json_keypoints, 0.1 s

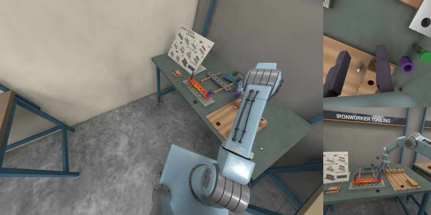R 712 -92 100, 4 37 -93, 99 -11 0, 41. Camera 5 210 700, 51 20 -84, 36 -93 0
{"arm": {"points": [707.6, -135.8, 211.5, 681.9, -88.7, 100.0, 742.3, -95.2, 99.9]}}

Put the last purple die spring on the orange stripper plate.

{"arm": {"points": [708.2, -165.9, 200.0, 700.4, -111.2, 89.3, 755.7, -136.4, 89.6]}}
